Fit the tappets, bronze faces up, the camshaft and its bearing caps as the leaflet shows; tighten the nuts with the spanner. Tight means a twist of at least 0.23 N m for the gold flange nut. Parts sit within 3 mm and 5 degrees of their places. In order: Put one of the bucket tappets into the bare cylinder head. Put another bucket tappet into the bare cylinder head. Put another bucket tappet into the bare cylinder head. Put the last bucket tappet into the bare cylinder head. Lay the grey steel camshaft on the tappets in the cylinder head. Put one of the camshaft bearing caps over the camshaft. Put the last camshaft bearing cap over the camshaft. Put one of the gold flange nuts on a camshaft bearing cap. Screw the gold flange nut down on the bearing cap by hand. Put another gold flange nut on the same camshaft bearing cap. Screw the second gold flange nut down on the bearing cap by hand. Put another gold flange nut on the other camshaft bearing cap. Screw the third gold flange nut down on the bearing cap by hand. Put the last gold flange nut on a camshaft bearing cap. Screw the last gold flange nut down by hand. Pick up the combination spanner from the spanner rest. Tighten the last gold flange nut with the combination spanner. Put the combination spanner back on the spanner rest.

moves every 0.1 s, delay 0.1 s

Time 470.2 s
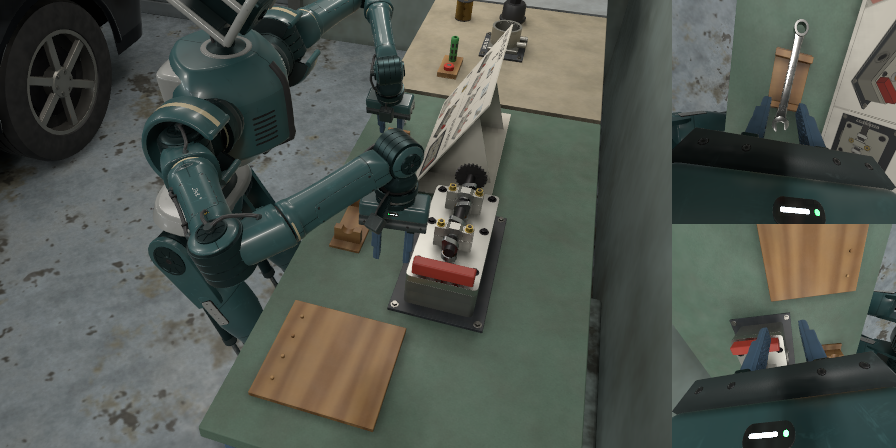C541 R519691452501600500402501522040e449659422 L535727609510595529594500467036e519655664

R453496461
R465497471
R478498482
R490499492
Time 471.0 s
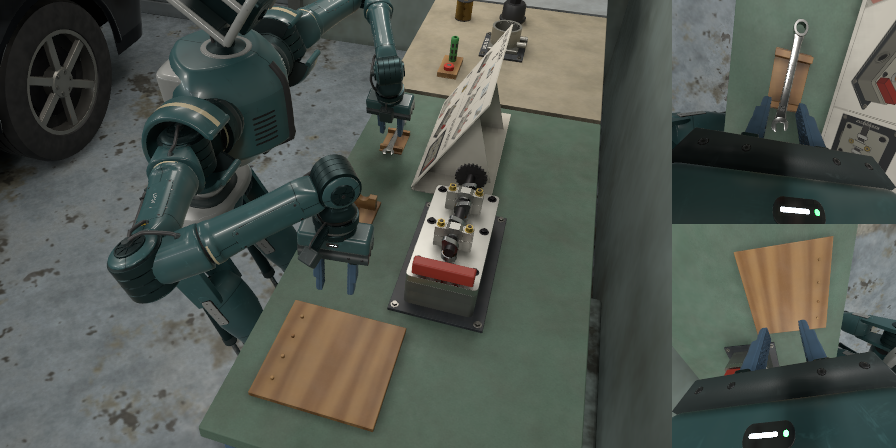C541 R500690437500600500402500522040e431661420 L535727609510595529594500467036e519655664

L503515505e499511502
L504519507e498515502
L503518506e498513502
L502515505e499508500
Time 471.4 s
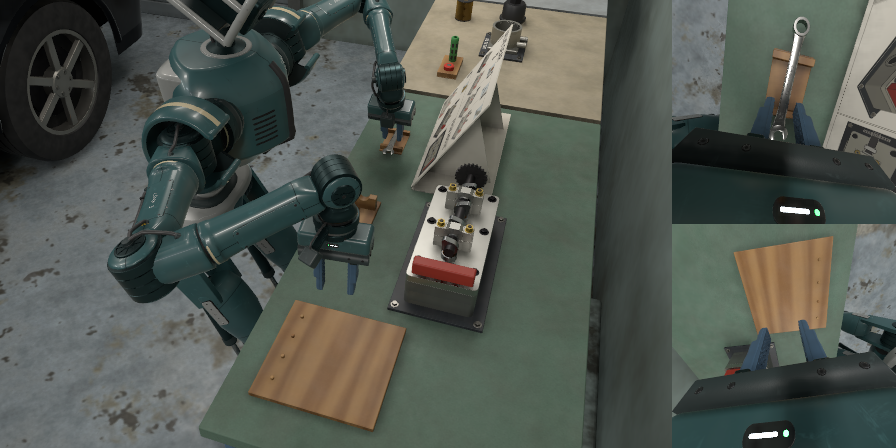C541 R500690437500600500402500522040e431661420 L536734611510595529594500467028e518660666

L502511504501500500500
L501506502
L500502501500500500500
hold
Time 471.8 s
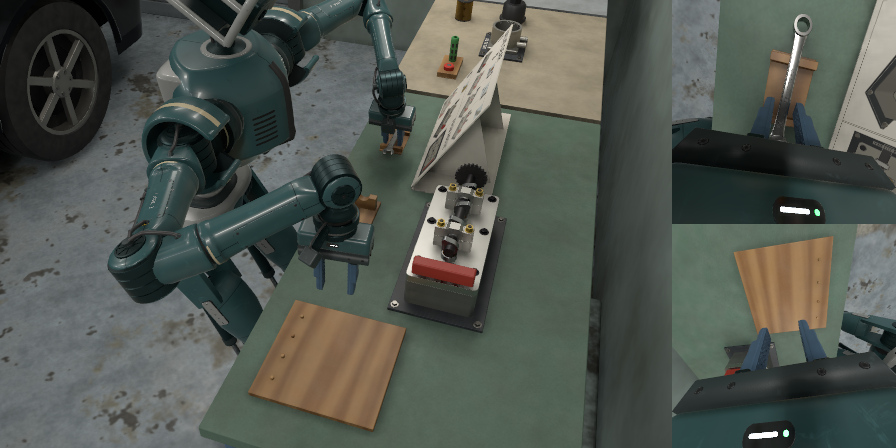C541 R500690437500600500402500522040e431661420 L537737612510595530594500467028e518660666

hold
L500500500500500500472
hold
hold
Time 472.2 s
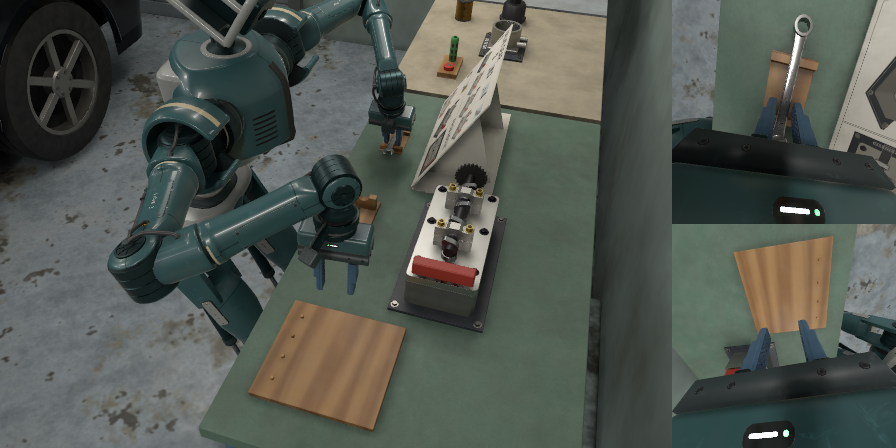C541 R500690437500600500402500522040e431661420 L537737612510595529594500467015e518660666

hold
hold
hold
L500492500
L499482498500499500500
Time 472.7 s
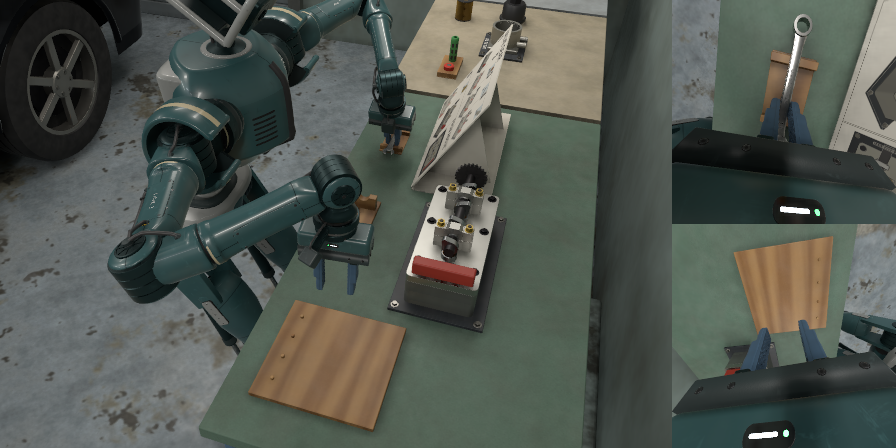C541 R500690437500600500402500522040e431661420 L537736612510595529594500467014e518660666

L497468489500493500500
L494458477500485500500
L491455462500476499500
L487457451500469499500e534469454
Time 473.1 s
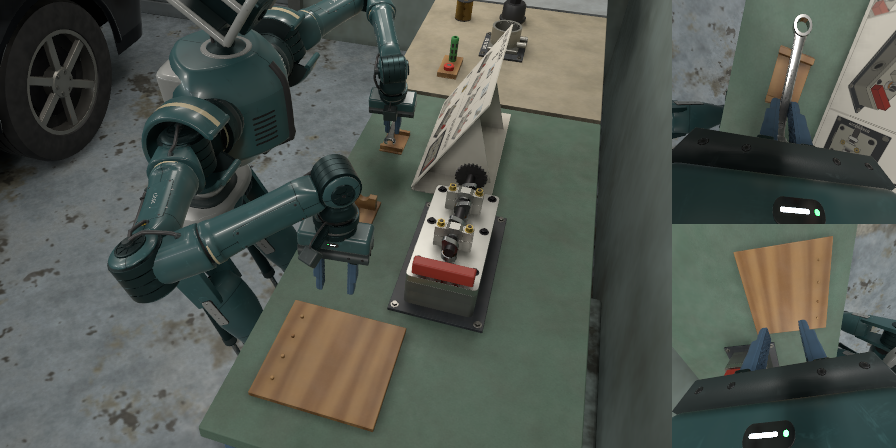C541 R500690437500600500402500522040e431661420 L534718600503595531600499492014e523654660

L486459444500465500500e532466447
L487461441500463500500
L492467437500461500500
L498474433500458500500
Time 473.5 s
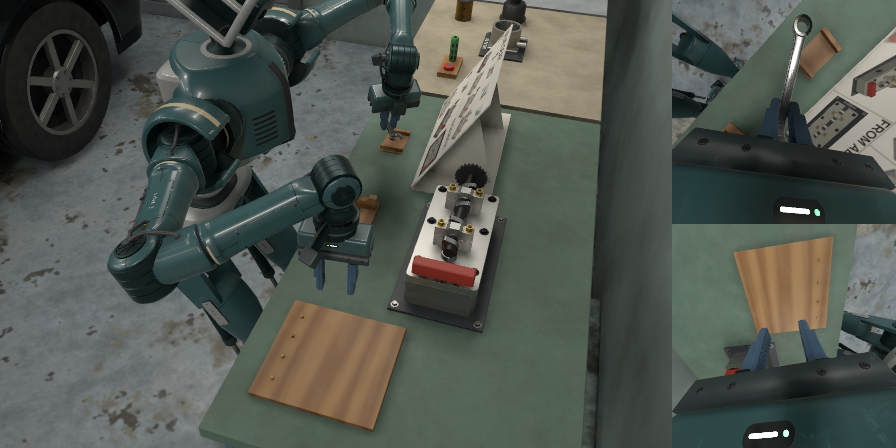C541 R500690437500600500402500522040e431661420 L529705579489595529593499538014e535641638

L506485430500457500500
L512493428500456499500e511491443
L516499428500456499500e507494445
L518501429500457499500
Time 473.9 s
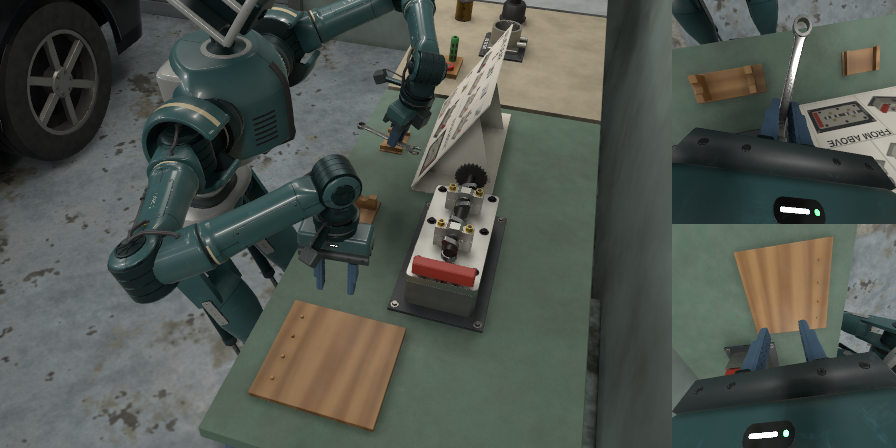C541 R500690437500600500402500522040e431661420 L533700550474595519553498585014e540637614

L518502431500458499500
L518503436500461499500
L515506450500468499500
L511510466500477500500
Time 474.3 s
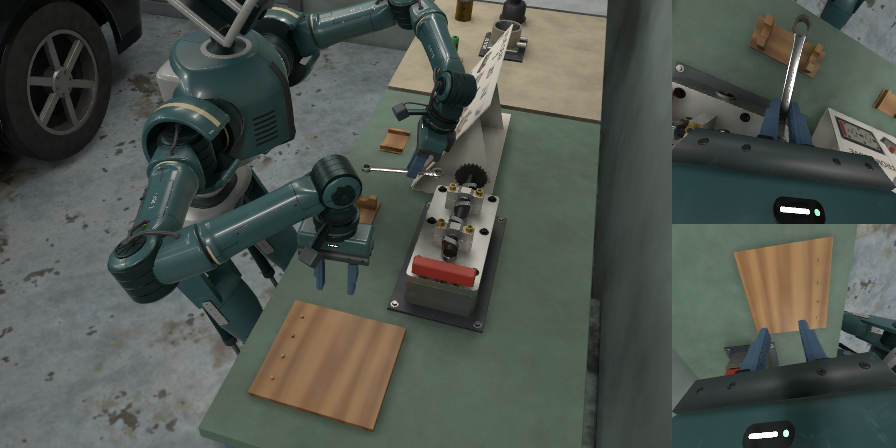C541 R500690437500600500402500522040e431661420 L540701523468595503498497600014e540639595

L508515483500487499500
L505516494500493499500
L502511500
L501504501
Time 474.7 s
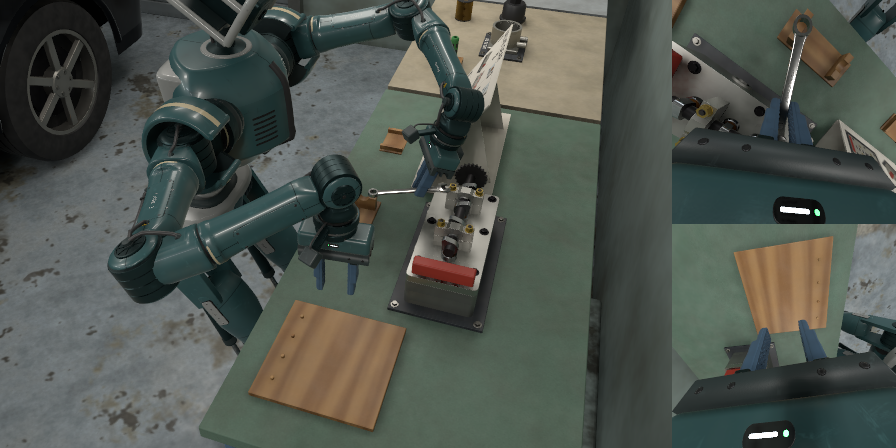C541 R500690437500600500402500522040e431661420 L542706520469595500489497599014e541642592

hold
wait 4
L501500502
L503500503
L504500503
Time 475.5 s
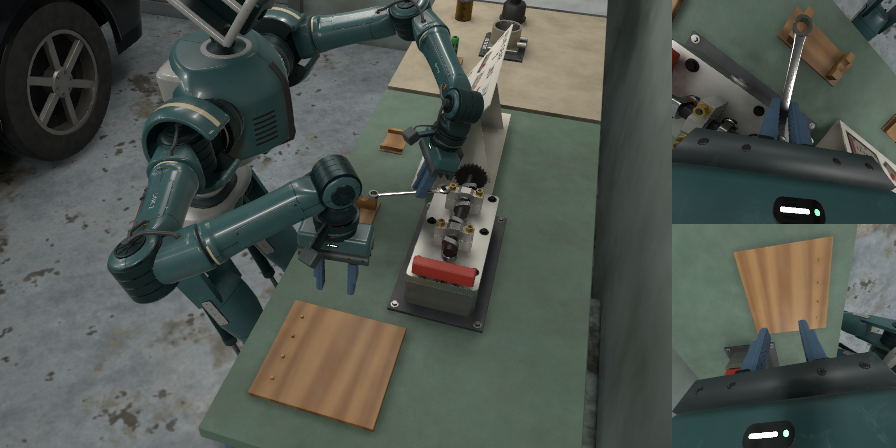C541 R500690437500600500402500522040e431661420 L542707521469595500489497599014e541642593

L504500502
L503500501
L503499500
L504500500
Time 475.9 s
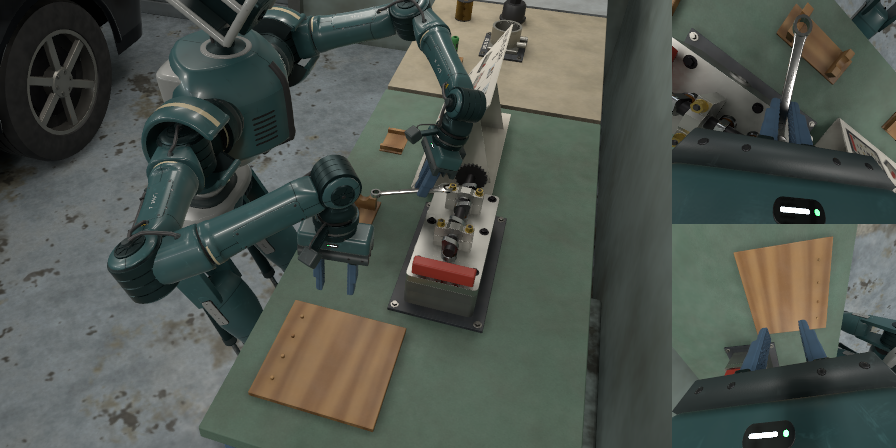C541 R500690437500600500402500522040e431661420 L543706521469595500489497599014e541642593

L504500500
L502500499
hold
hold
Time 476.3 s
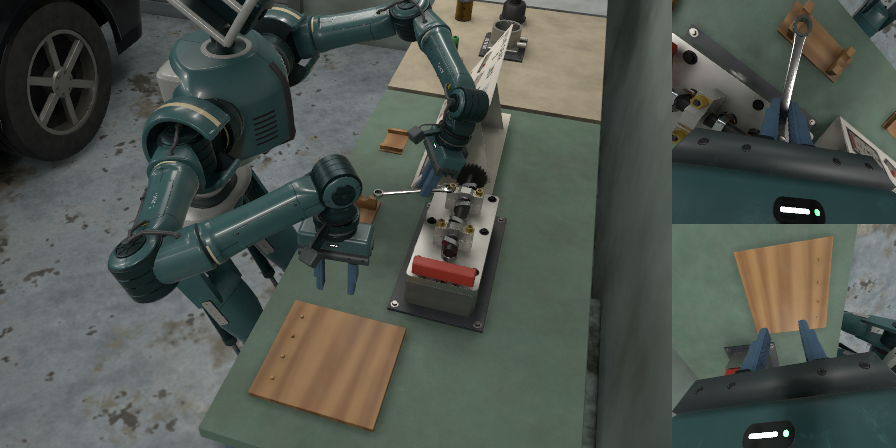C541 R500690437500600500402500522040e431661420 L544707521469595500488496599014e541643593

hold
L502500501
L504500502
L505500502
L503499502500501500500
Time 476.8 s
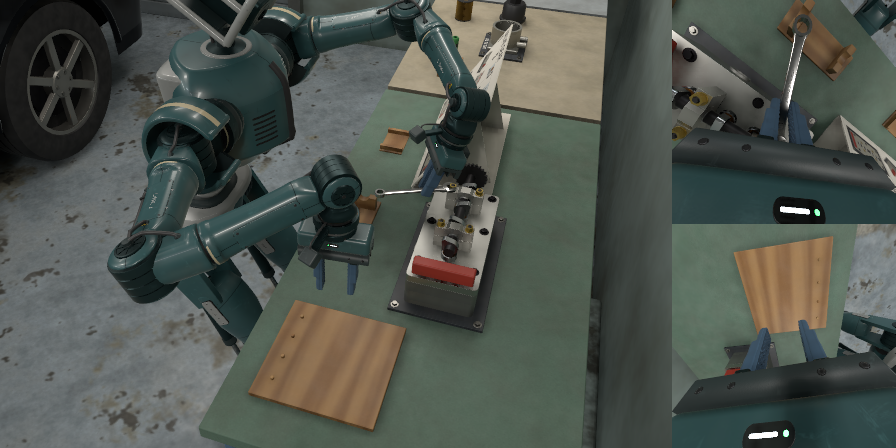C541 R500690437500600500402500522040e431661420 L546707522469595500489497599014e541643593

L501499503500505500500
L500499505500510500500
L500500507500514500500
L500500508500516500500
